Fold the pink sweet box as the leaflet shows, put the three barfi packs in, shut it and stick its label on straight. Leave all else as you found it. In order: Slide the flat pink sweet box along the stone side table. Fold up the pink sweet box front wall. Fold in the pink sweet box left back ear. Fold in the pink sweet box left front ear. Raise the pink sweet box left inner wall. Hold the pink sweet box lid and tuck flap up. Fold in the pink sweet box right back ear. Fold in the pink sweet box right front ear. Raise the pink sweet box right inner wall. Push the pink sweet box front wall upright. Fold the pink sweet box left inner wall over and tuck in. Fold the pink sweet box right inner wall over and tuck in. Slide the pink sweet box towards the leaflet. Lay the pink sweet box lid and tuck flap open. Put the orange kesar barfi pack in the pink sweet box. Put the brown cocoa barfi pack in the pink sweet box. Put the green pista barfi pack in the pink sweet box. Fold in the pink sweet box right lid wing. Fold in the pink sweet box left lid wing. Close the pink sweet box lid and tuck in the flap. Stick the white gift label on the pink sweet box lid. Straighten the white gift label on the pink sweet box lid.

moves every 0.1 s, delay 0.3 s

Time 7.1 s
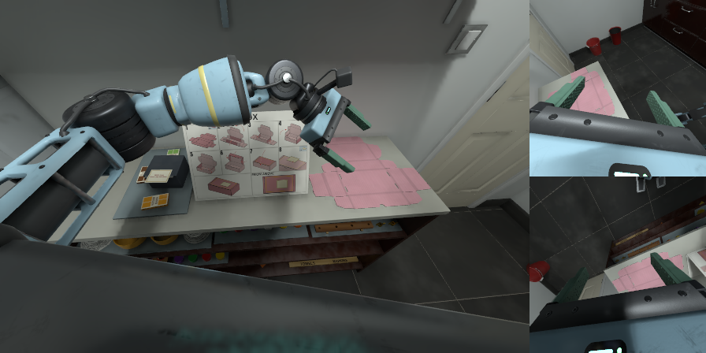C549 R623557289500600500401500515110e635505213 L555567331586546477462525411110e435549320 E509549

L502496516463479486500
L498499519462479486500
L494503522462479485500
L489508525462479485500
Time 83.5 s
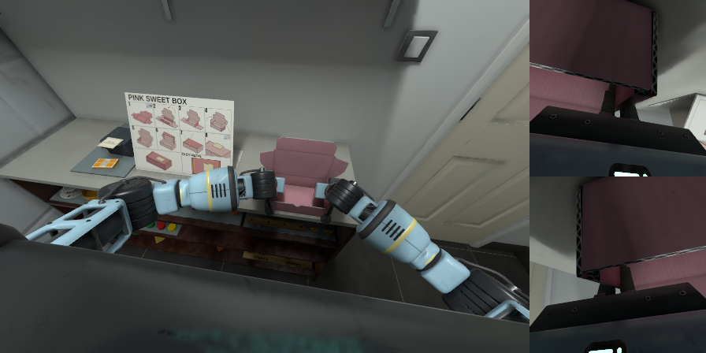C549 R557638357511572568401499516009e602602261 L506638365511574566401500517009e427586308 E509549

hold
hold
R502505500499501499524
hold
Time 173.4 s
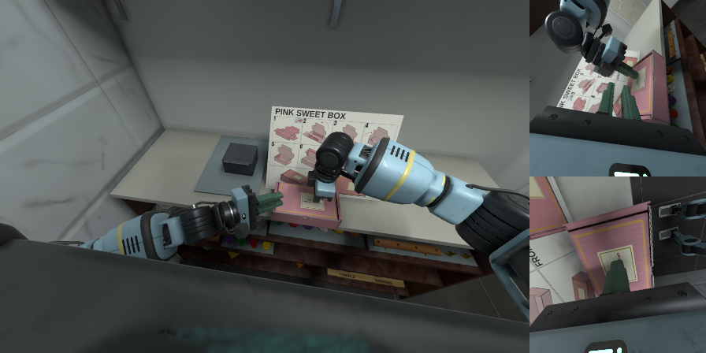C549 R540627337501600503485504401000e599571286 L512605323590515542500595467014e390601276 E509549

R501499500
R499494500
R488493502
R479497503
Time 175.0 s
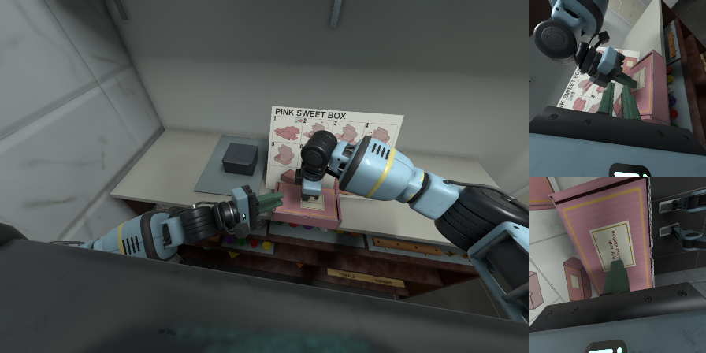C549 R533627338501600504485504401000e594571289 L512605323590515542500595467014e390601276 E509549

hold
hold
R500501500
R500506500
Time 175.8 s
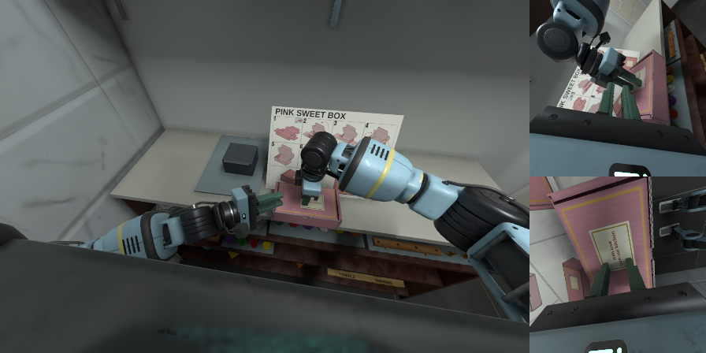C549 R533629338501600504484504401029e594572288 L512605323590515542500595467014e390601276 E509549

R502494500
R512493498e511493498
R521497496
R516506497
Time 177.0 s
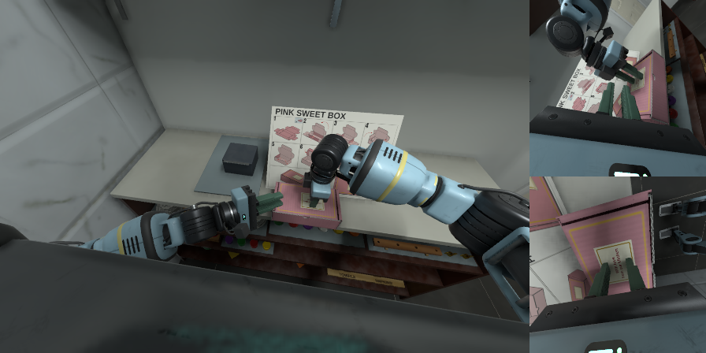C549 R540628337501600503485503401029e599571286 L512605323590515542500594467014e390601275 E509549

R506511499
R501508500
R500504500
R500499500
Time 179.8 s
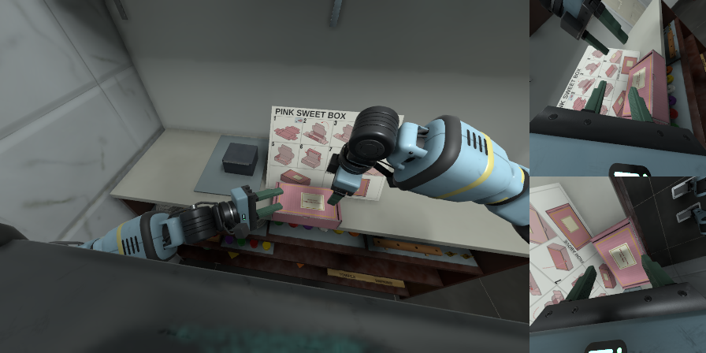C549 R548601328503598521460520411080e614561280 L512605323590515542500595467040e390601275 E509549

hold
hold
hold
hold
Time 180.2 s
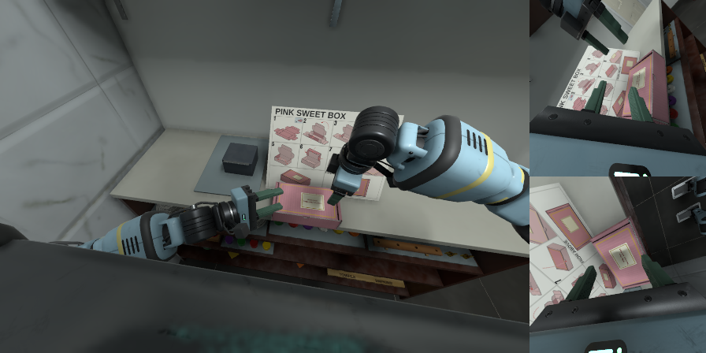C549 R548601328503598521460520411080e614561280 L512605323590515542500595467040e390601275 E509549

done
